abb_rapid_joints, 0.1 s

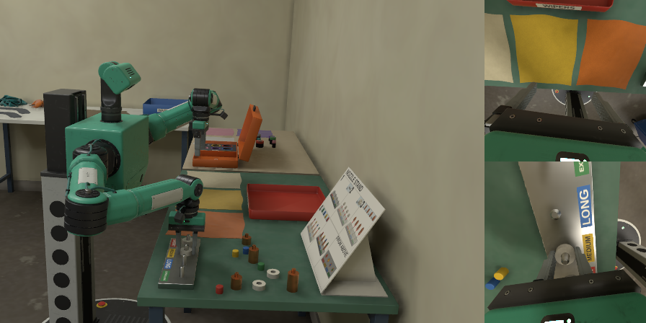R joints 88 72 -93 135 -94 87 -34, 401 -306 31, -1 0 -100, -99 -12 1, 37. L joints 112 50 -78 134 -59 100 -92, 351 181 239, 0 0 -100, 0 -100 0, 110. Torso joints 508. Base. Camera 684 -1715 713, -8 96 -26, 99 10 5
T_ROB_R: MoveAbsJ [88.1,72.0,-93.2,134.5,-93.7,87.1,-34.0], vmax, fine, tool0;
T_ROB_R: g_MoveTo 36.6;
T_ROB_L: MoveAbsJ [112.1,49.9,-78.0,134.0,-59.2,100.0,-91.5], vmax, fine, tool0;
T_ROB_L: g_MoveTo 110.0;
Set_torso [507.7];
Set_base [0.0,0.0,0.0];

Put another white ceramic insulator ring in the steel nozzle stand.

T_ROB_R: MoveAbsJ [87.9,72.0,-93.3,134.5,-93.9,86.9,-33.9], vmax, fine, tool0;
T_ROB_R: g_MoveTo 0.0;
T_ROB_L: MoveAbsJ [112.1,49.9,-78.0,134.0,-59.2,100.0,-91.6], vmax, fine, tool0;
Set_base [0.1,-0.1,0.0];
